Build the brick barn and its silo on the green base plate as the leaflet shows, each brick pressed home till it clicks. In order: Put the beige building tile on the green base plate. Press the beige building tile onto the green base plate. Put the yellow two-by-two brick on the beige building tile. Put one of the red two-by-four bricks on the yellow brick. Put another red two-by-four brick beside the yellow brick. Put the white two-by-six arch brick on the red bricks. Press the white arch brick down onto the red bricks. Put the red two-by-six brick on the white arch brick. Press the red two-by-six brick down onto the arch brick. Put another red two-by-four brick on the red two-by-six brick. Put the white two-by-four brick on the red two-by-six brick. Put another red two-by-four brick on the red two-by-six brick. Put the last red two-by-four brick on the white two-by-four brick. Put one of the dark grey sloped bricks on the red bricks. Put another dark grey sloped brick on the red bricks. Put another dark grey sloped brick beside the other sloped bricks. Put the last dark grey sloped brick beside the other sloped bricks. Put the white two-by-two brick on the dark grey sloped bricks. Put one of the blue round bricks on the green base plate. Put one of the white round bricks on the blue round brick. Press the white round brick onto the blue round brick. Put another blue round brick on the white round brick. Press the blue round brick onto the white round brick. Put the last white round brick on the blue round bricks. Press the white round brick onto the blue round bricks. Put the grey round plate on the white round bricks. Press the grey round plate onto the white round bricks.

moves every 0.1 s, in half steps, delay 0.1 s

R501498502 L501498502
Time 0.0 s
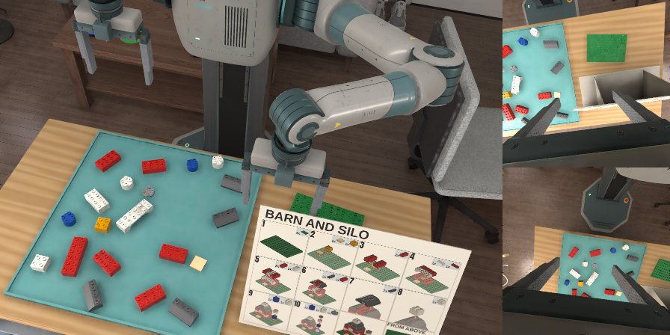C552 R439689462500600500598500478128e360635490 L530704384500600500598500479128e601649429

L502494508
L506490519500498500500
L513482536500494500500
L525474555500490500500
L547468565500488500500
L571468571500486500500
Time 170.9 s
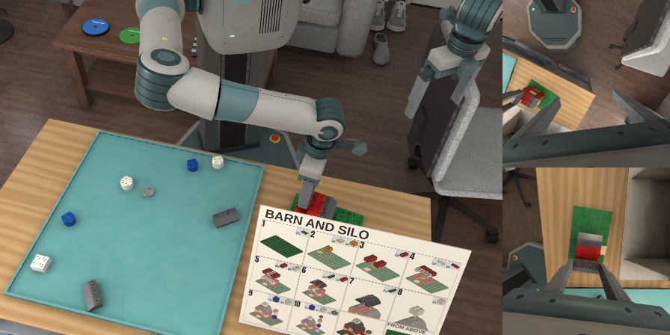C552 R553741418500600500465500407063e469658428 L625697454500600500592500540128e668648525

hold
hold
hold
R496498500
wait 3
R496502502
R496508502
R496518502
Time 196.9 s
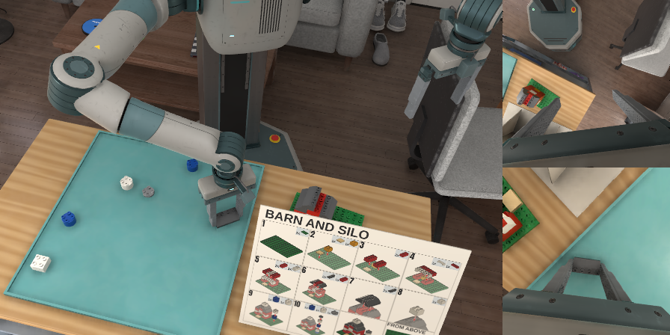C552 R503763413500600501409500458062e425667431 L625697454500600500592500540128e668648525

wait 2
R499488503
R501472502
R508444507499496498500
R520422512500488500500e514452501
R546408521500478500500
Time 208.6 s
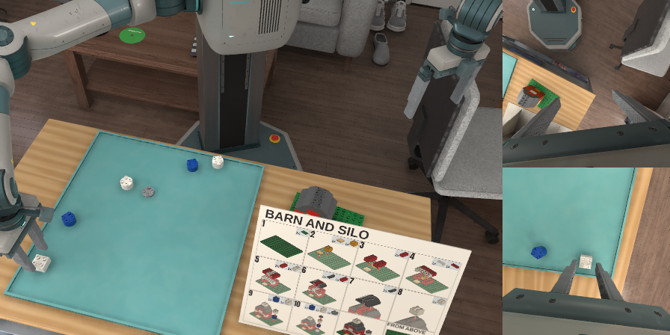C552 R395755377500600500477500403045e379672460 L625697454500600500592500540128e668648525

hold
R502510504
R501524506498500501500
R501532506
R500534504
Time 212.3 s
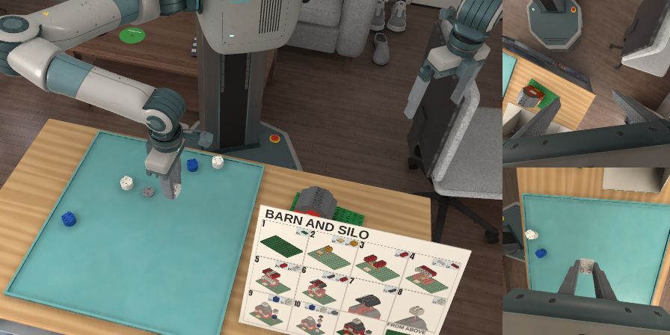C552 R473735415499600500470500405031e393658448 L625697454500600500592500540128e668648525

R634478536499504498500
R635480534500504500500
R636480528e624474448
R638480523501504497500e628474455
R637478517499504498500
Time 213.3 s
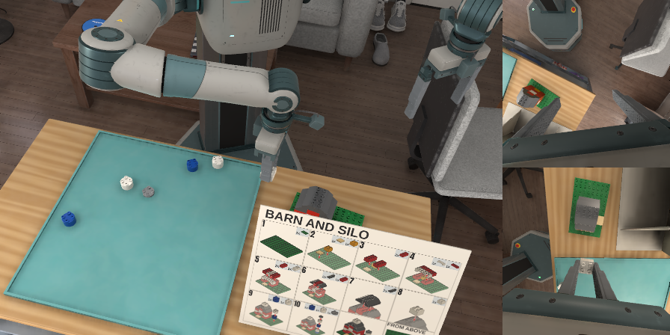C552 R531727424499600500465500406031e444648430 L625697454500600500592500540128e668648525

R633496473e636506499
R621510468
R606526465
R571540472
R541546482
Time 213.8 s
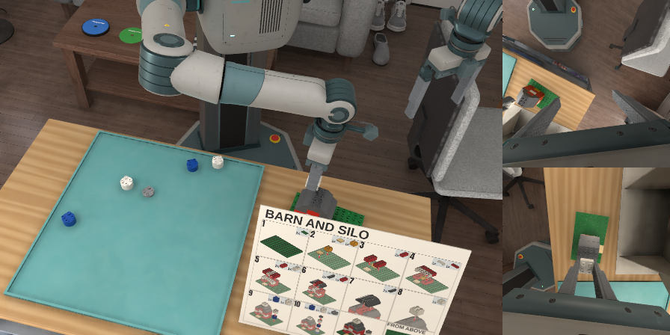C552 R557728418499600501464500407031e471650430 L625697454500600500592500540128e668648525

R514540492
R504528498
R499516498499502498500
hold
hold
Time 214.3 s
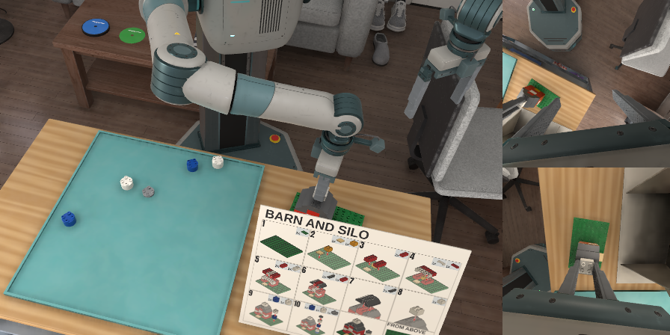C552 R561735416500600500463500407031e477655430 L625697454500600500592500540128e668648525

R496498502
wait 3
R496498502
R494498501
hold
R494498501
hold
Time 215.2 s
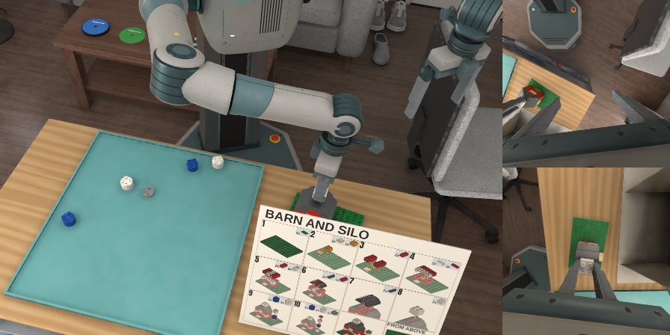C552 R560735416500600500463500407031e476656430 L625697454500600500592500540128e668648525

hold
hold
R497502504
R497508504
R496512502
R498514501
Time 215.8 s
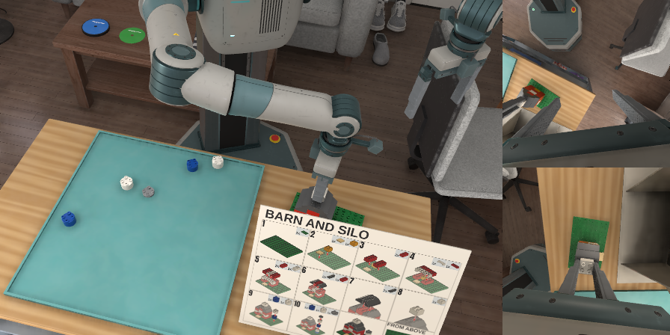C552 R560736416500600500463500407031e476656430 L625697454500600500592500540128e668648525

R498510501
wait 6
R498500501
R500498500
hold
hold
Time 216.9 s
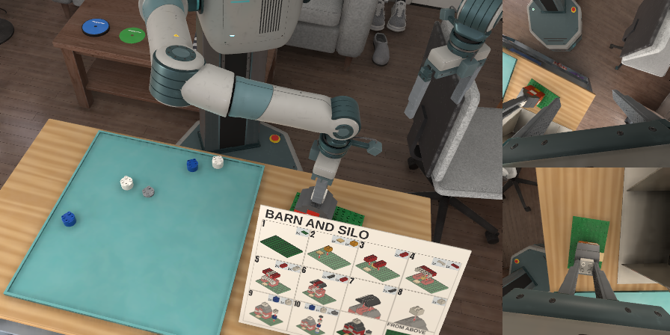C552 R560737416500600500463500407031e476657429 L625697454500600500592500540128e668648525

R498500501
R498504501
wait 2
R496508502
R496514502
R496518502
R498520501
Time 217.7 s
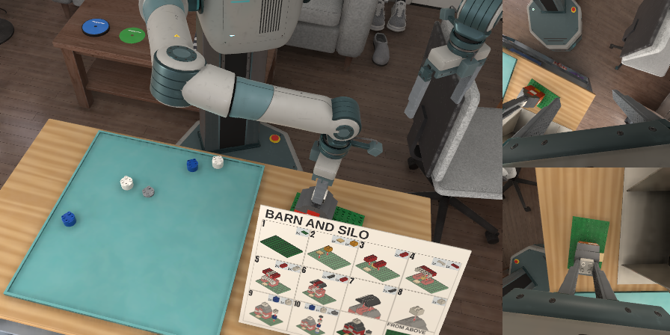C552 R560738416500600500463500407031e476657429 L625697454500600500592500540128e668648525

hold
hold
R498508501
R496500502
R496498502
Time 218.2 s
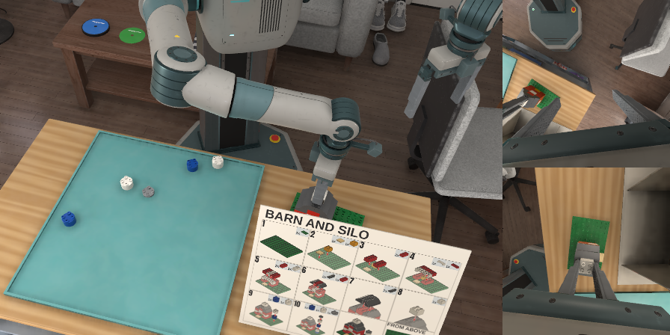C552 R560738416500600500463500407031e477658429 L625697454500600500592500540128e668648525

R496496502
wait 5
R498498501
hold
R498500501499500498510
hold
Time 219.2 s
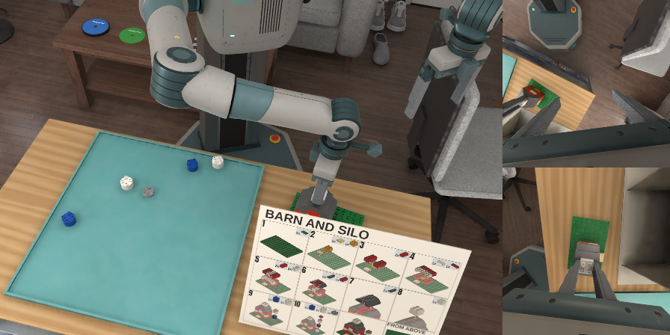C552 R560738416500600500463500407031e476657429 L625697454500600500592500540128e668648525

hold
hold
hold
hold
R499484503
R495468503
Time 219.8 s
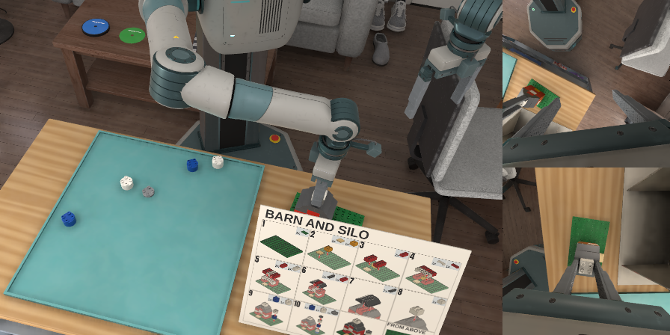C552 R560738416501600500463500407041e476657429 L625697454500600500592500540128e668648525

R483440507
R462424514500502500505
R427428524500504500500
R393450529
R369476531501506502500e377474501
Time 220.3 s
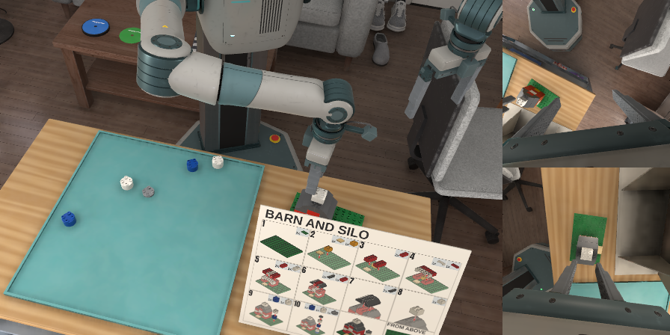C552 R553727418501600499462499408046e470651430 L625697454500600500592500540128e668648525

R358494528501508502500e369484506
R355506522503512501500e364494510
R355512518503512501500
R355514513503512501500
R353518510501512502500
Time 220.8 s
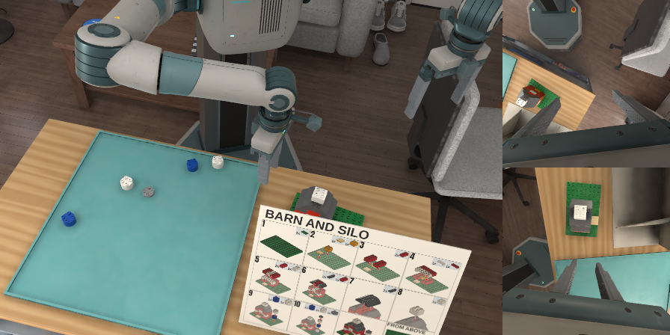C552 R524726423501600499456500410046e442647431 L625697454500600500592500540128e668648525

R353518505501512502500
R353518503501512502500
R353518498501512502500e374522548
R354518495501510502500e376520556
R355518493501510502500
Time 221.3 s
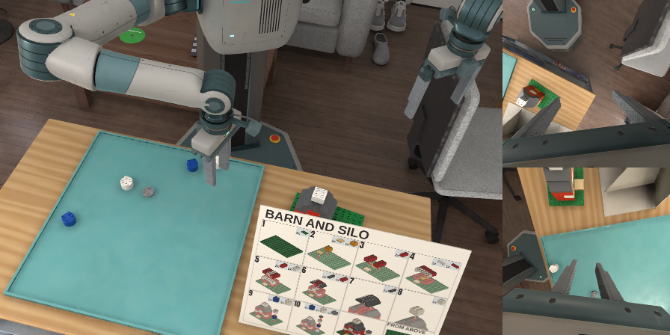C552 R494730422501600499448500415046e413651438 L625697454500600500592500540128e668648525

R356516490501512502500
R356518487501512502500
R356518487501512502500
R357518485501512502500e405530577
R356516483500512500500
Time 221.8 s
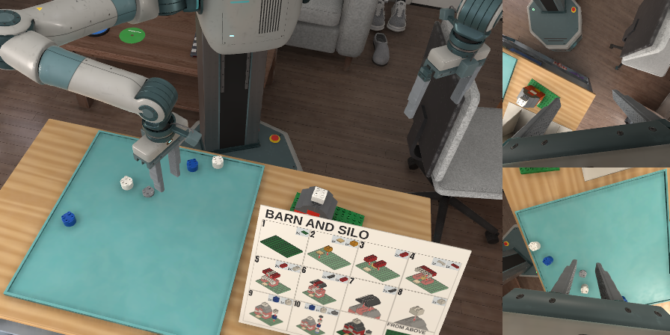C552 R464734419500600500441500419046e388658452 L625697454500600500592500540128e668648525

R357516480500512500500
R357518480501512502500
R358520477499512503500
R360520476499510503500
R361524475499510503500e457522560
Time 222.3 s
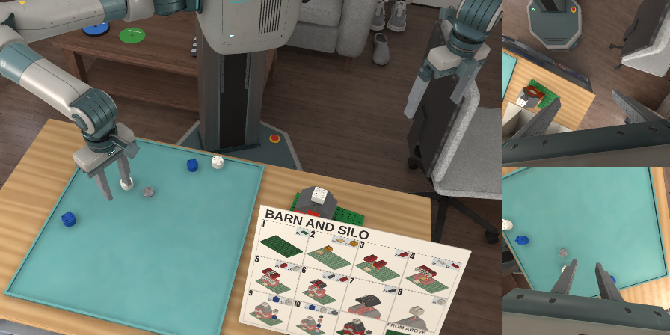C552 R434738414501600500435501424046e371665469 L625697454500600500592500540128e668648525

R363530475499508503500
R373544476498506501500
R388554479498504501500
R420560487
R452558492
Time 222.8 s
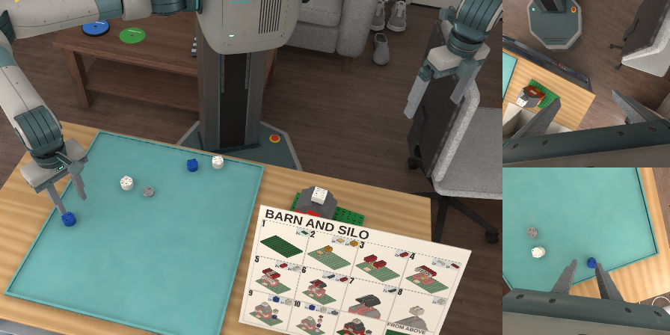C552 R408747409501600500431501428046e363670481 L625697454500600500592500540128e668648525

R480544497
R493530499
R500514500
R501506502
hold
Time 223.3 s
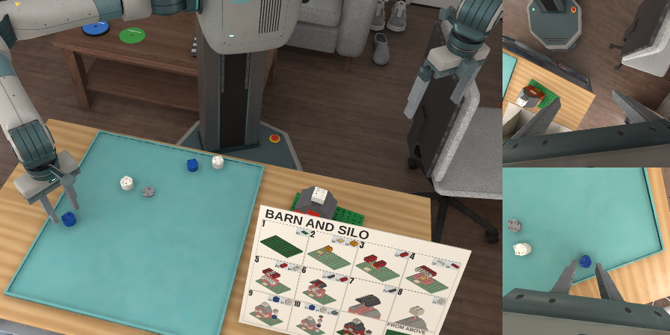C552 R404755408500600500431500428046e362673482 L625697454500600500592500540128e668648525

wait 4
R504496503
hold
hold
R503498501
hold
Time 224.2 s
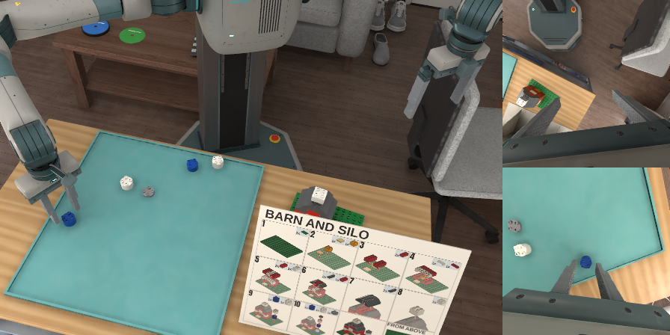C552 R404755408500600500431500428046e363673481 L625697454500600500592500540128e668648525

hold
hold
R501510502
R499522503502502499500
R499532503
R499534503
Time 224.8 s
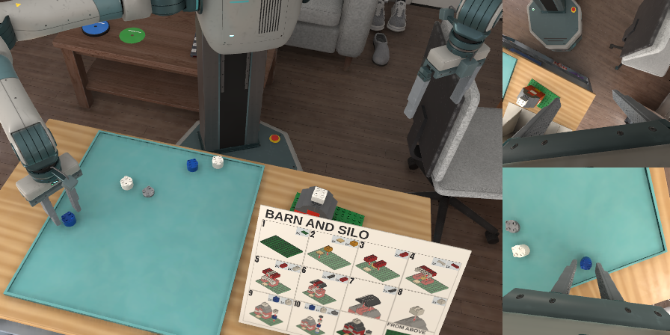C552 R404757408500600500431500428046e363673481 L625697454500600500592500540128e668648525

R501528502
R501518502
hold
hold
hold
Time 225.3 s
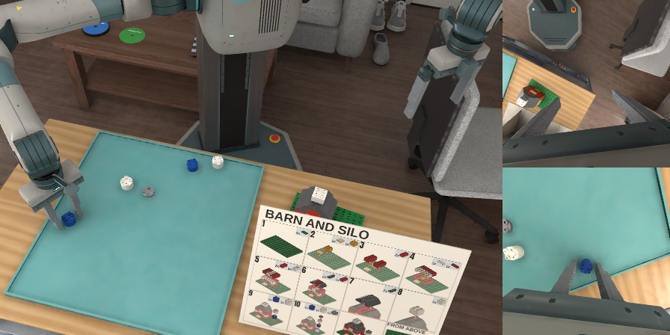C552 R404762408500600501430501428046e363674480 L625697454500600500592500540128e668648525

R501498502498500501460
R501498502498500501460
R501498502500500500468
hold
hold
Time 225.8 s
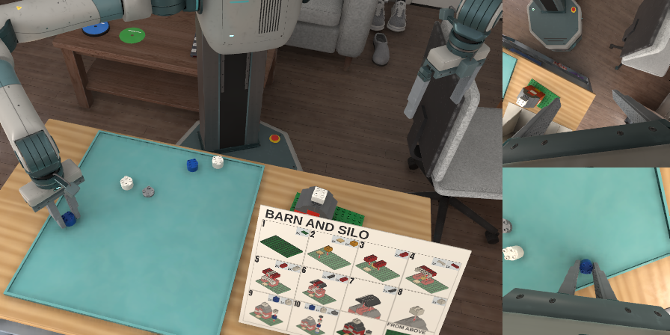C552 R404762408500600500430500428031e363674480 L625697454500600500592500540128e668648525

hold
R501484502
R504468503
R515442507
R534424513500498500500e504480495
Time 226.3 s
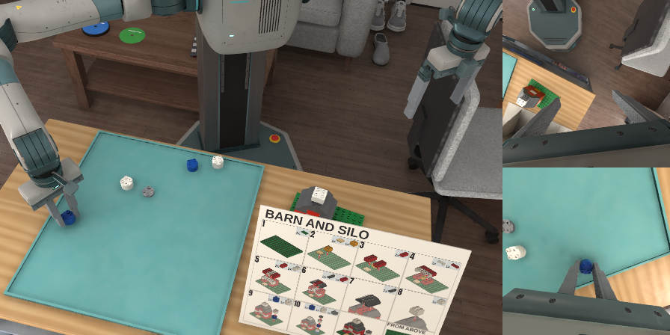C552 R404759408500600500430501428031e363674480 L625697454500600500592500540128e668648525

R566418521e508476486
R593424529501496502500e517474473
R617440534501494502500e527472458
R627452536500494500500e534470450
R633464535500492500500
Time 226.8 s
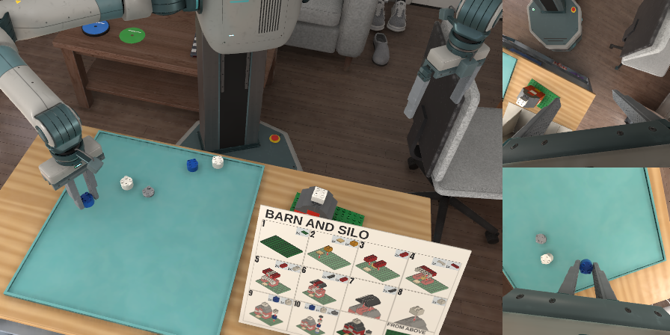C552 R421745412499600500432500427031e365669478 L625697454500600500592500540128e668648525

R635470534502492499500
R637476530502492499500
R638478527501492497500
R639478525501490497500e577468419
R640478522499490498500e585466417
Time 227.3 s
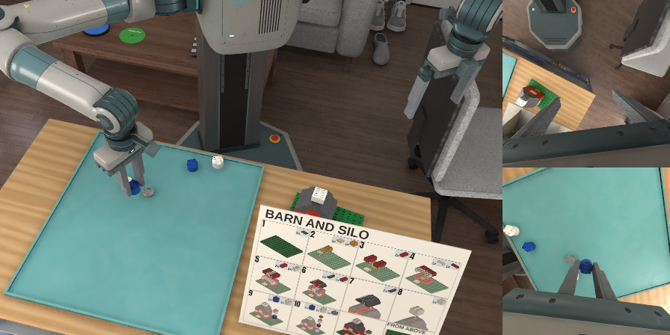C552 R449739419499600500436500423031e375664464 L625697454500600500592500540128e668648525

R638478518499490498500e596462418
R638478516499492498500
R638478511502490499500
R639478508502490499500
R640478506499490498500
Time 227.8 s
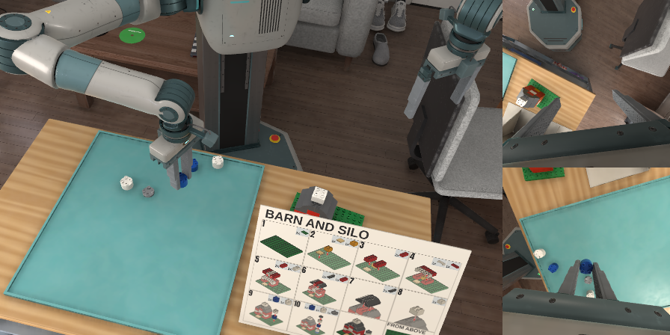C552 R478735422499600500442500419031e395656448 L625697454500600500592500540128e668648525

R641480503499492498500e626476438
R640478501499492498500e630476445
R640478497499492498500e633478452
R638478493499490498500e633484459
R638478491499490498500e634488466
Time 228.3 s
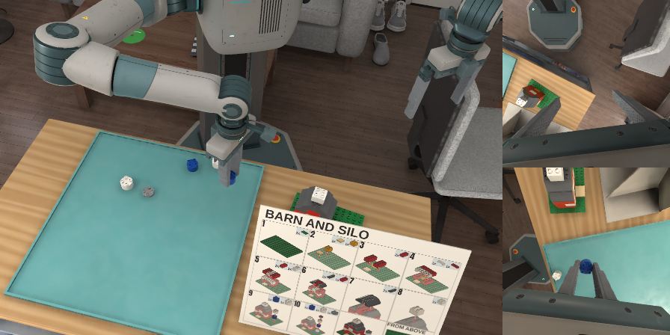C552 R507731422499600500447500415031e421651435 L625697454500600500592500540128e668648525

R638478486499490498500e635494472
R637478484499490498500e639496479
R636478483499492498500e636498487
R636478478499492498500
R635480476499492498500
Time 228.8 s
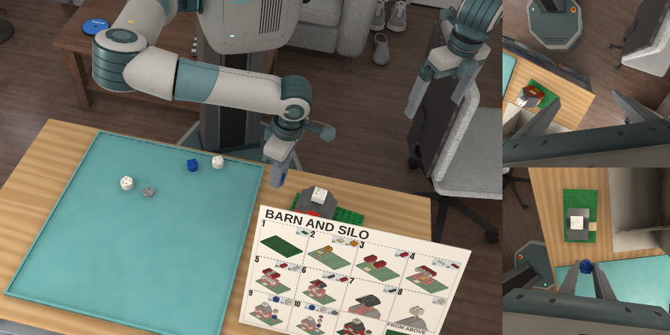C552 R536727419499600501453500412031e450648430 L625697454500600500592500540128e668648525

R633482473497490499500
R634492470496490497500
R630508468496490497500
R623534467497492499500
R610560467499492498500
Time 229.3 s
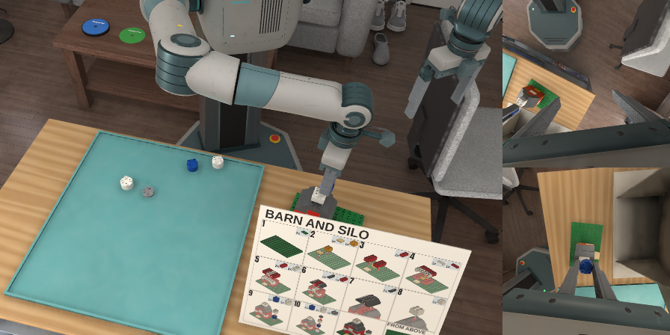C552 R565726413499600501459500409031e479651431 L625697454500600500592500540128e668648525

R591586471
R568608474496494497500
R543618483
R524618489
R511600494
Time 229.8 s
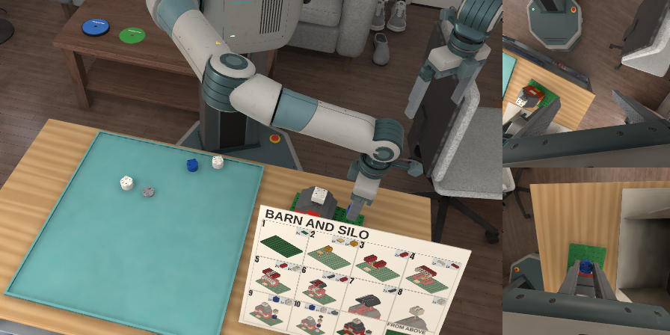C552 R582745408500600501463500407031e501665436 L625697454500600500592500540128e668648525

R501578497
R497550499
R498530501
R496516502
hold
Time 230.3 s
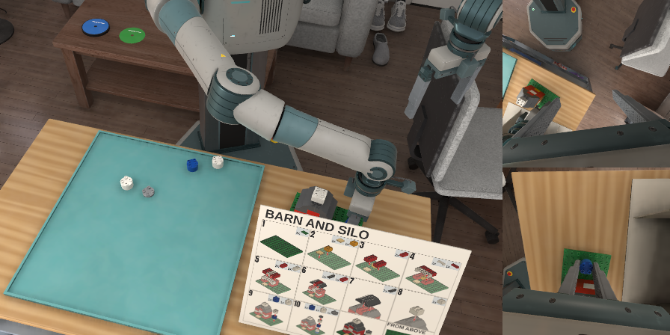C552 R583759407500600500463500407031e504675437 L625697454500600500592500540128e668648525

hold
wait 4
R494498501
hold
hold
hold
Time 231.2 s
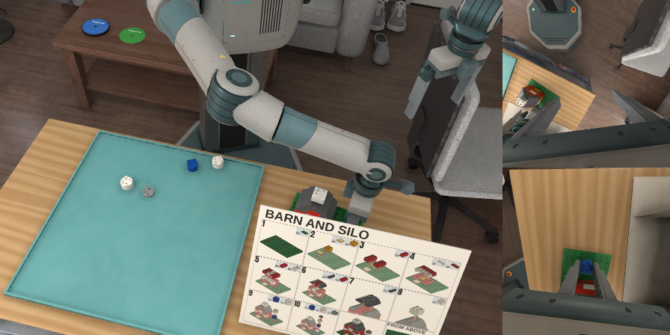C552 R583760407500600500463500407031e503676437 L625697454500600500592500540128e668648525

hold
R499502503
R499506503497502499500
R499512503
R496514502
hold
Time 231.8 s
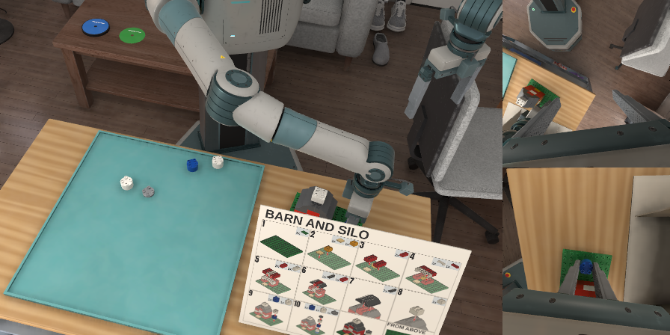C552 R583761407500600499462499407031e503676437 L625697454500600500592500540128e668648525

R496504502
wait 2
R496506502
R496512502
R496516502
R496518502
R496516502
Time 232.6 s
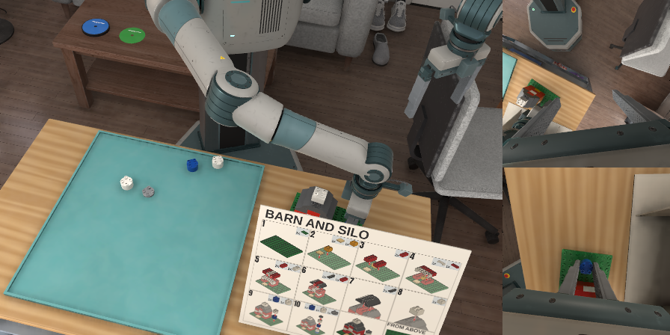C552 R583762407501600498462499407031e503677437 L625697455500600500592500540128e668648525

hold
R496506502
R496498502
R496496502
R496494502501500497500
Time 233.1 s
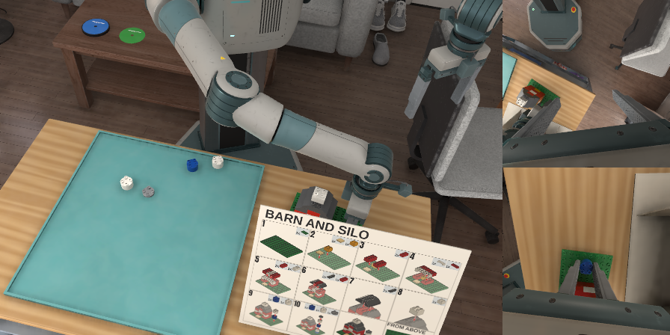C552 R583763407500600498462499407030e503677437 L625697454500600500592500540128e668648525

hold
hold
hold
hold
hold
R498500501501500502500
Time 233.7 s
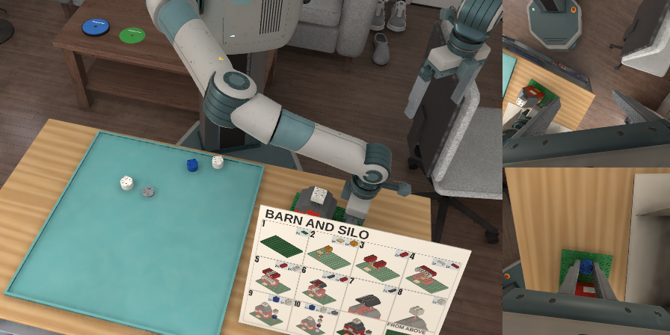C552 R582762407501600499462499407030e502677436 L625697454500600500592500540128e668648525

hold
R499500503501500502510
hold
hold
hold
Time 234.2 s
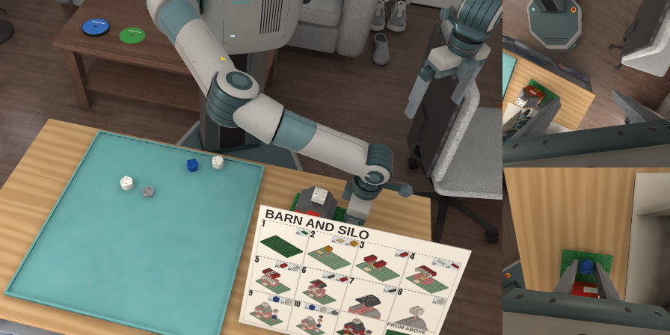C552 R583763407500600499462499407040e503677437 L625697454500600500592500540128e668648525

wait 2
R496484502
R496466502
R496434502
R492406502
R484382504500502500500
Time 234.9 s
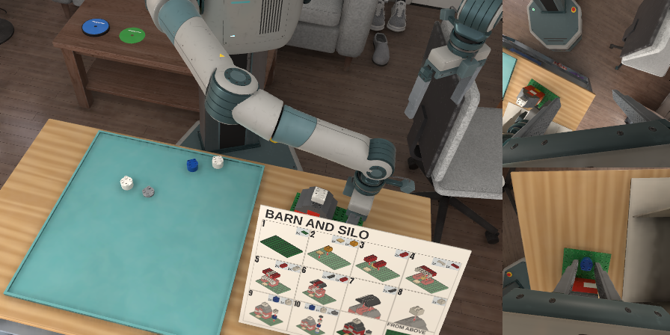C552 R583756407500600499462499407040e503675436 L625697454500600500592500540128e668648525

R470370507500502500505e469418494
R450372513500502500500
R427382517500504500500
R402406524
R380432527503504501500
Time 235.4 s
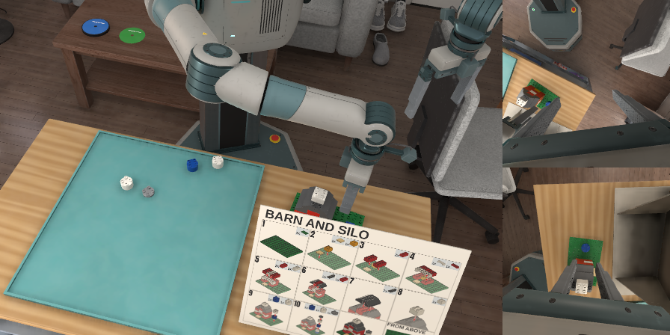C552 R574731409501600498461499408045e493658434 L625697454500600500592500540128e668648525

R366462530503504501500
R360486531503506501500
R358504532
R357514535503504501500
R357520535503504501500e364500501
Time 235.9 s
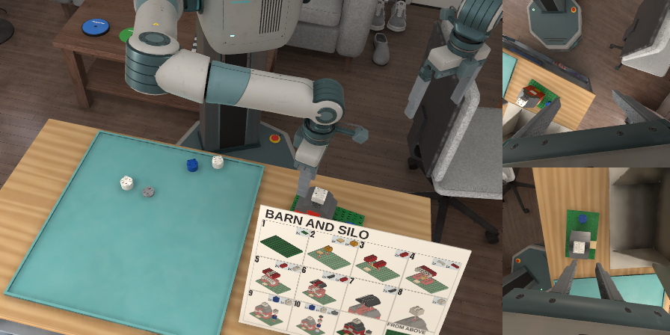C552 R547725414501600498458499409045e465649430 L625697454500600500592500540128e668648525

R356520533503504501500
R356520533503506501500
R356522533
R356522533503506501500
R358522532e373514535
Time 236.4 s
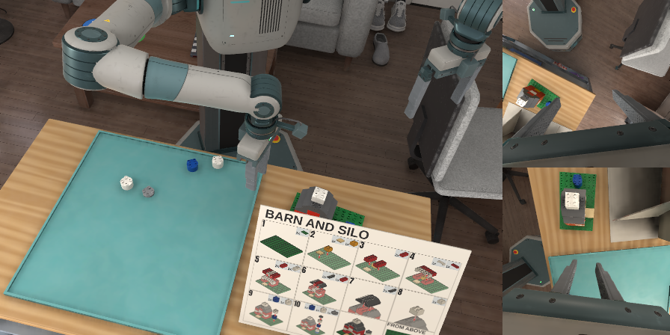C552 R517730421501600499455499411045e436650431 L625697454500600500592500540128e668648525

R358520532501504502500
R359520534501504502500
R359518534501504502500
R359520534503504501500
R358520532503504501500
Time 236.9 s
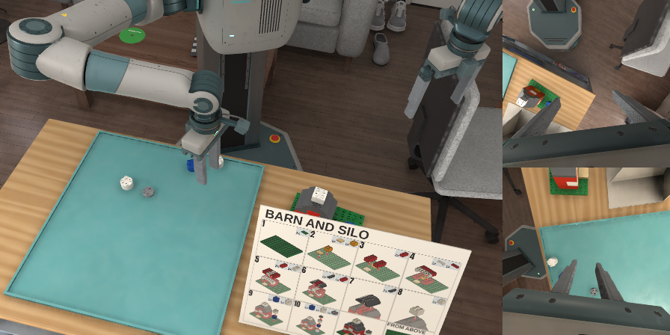C552 R488734427501600499452500412045e407653441 L625697454500600500592500540128e668648525

R361520533501506502500e383528582
R361520533501506502500
R362522532
R362528532501504502500
R365536533
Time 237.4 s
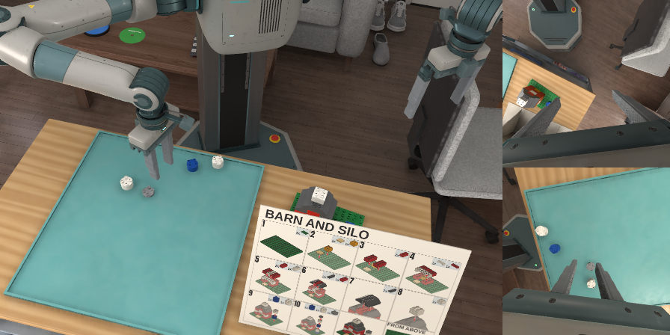C552 R459738433501600500449500414045e381660459 L625697454500600500592500540128e668648525

R375548530
R394556526501502502500
R424560519
R456558511
R481546506
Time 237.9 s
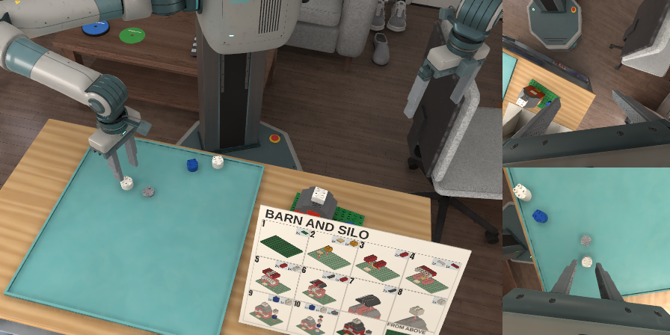C552 R436749437501600500448500415045e364671479 L625696454500600500592500540128e668648525

R493532504
R499516503
hold
hold
hold
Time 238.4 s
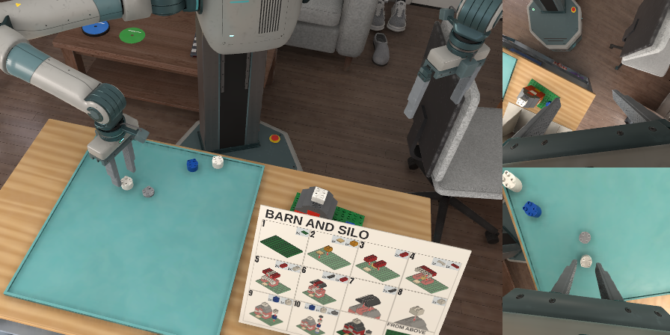C552 R435755438500600500448500415045e363673481 L625697454500600500592500540128e668648525

hold
hold
R501498502
R503498501
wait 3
R501512502
R501524502e509498488
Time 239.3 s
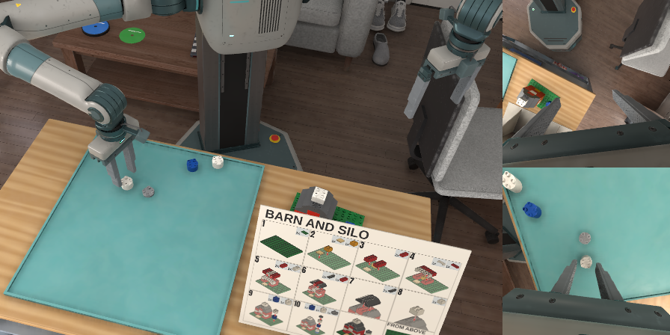C552 R435755437500600500448500415045e363673480 L625697454500600500592500540128e668648525

R501532502
R501532502
R501526502
R501518502
R501510502
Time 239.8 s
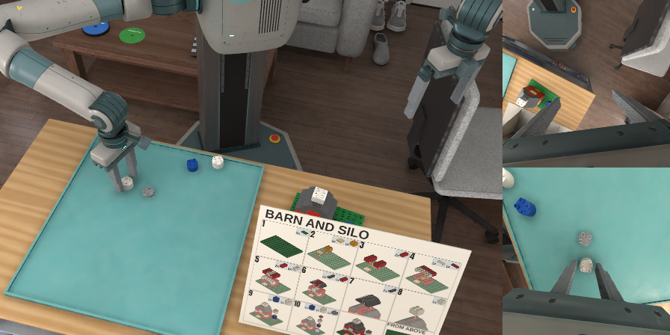C552 R435761437500600500448500415045e364673479 L625697454500600500592500540128e668648525

hold
hold
R499498503500500500460
R499498503500500500460
R499498503500500500462
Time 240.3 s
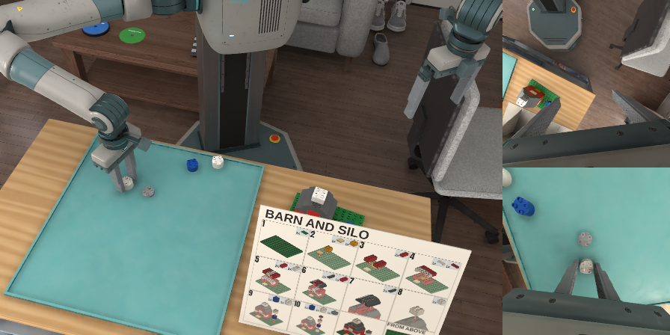C552 R435762438500600500448500415031e364674479 L625697454500600500592500540128e668648525

R501498502
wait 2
R500486500
R503468501
R513440500
R532420496
R562414489500498500500
